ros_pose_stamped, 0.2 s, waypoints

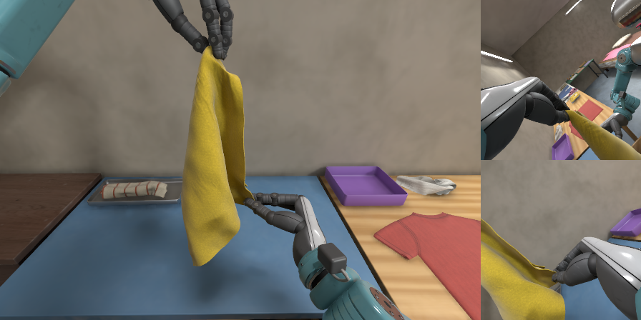R 517 -23 1044, 51 86 1, 86 -51 6, 0, tips 13 39 125, 18 48 125, 3 47 125. L 527 34 1285, -8 -46 -88, 14 87 -47, 0, tips 15 -40 125, 22 -49 125, 4 -49 127. Base. Head 0 29. Camera 197 0 1298, 88 0 -48, 0 -100 0
right_pose: {position: {x: 0.5171, y: -0.0232, z: 1.0438}, orientation: {x: -0.600, y: -0.366, z: -0.629, w: 0.331}}
right_gripper: {position: 0.0000}
right_thumb: {thumb_x: 0.0133, thumb_y: 0.0391, thumb_z: 0.1253}
right_index: {index_x: 0.0179, index_y: 0.0484, index_z: 0.1247}
right_middle: {middle_x: 0.0033, middle_y: 0.0469, middle_z: 0.1247}
left_pose: {position: {x: 0.5272, y: 0.0335, z: 1.2850}, orientation: {x: -0.080, y: -0.967, z: 0.242, w: 0.021}}
left_gripper: {position: 0.0000}
left_thumb: {thumb_x: 0.0148, thumb_y: -0.0396, thumb_z: 0.1254}
left_index: {index_x: 0.0217, index_y: -0.0494, index_z: 0.1254}
left_middle: {middle_x: 0.0043, middle_y: -0.0488, middle_z: 0.1266}
base: {forward: 0.0000, left: 0.0000, turn_left: 0.000}
head: {pan: 0.002, tilt: 0.498}

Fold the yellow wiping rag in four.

right_pose: {position: {x: 0.5183, y: -0.0356, z: 1.0456}, orientation: {x: -0.559, y: -0.420, z: -0.641, w: 0.318}}
right_thumb: {thumb_x: 0.0171, thumb_y: 0.0596, thumb_z: 0.1177}
right_index: {index_x: 0.0192, index_y: 0.0371, index_z: 0.1201}
right_middle: {middle_x: 0.0041, middle_y: 0.0428, middle_z: 0.1225}
left_pose: {position: {x: 0.5273, y: 0.0414, z: 1.2789}, orientation: {x: -0.076, y: -0.967, z: 0.242, w: 0.020}}
left_thumb: {thumb_x: 0.0169, thumb_y: -0.0584, thumb_z: 0.1186}
left_index: {index_x: 0.0195, index_y: -0.0392, index_z: 0.1215}
left_middle: {middle_x: 0.0048, middle_y: -0.0410, middle_z: 0.1225}
base: {forward: 0.0000, left: 0.0002, turn_left: 0.000}
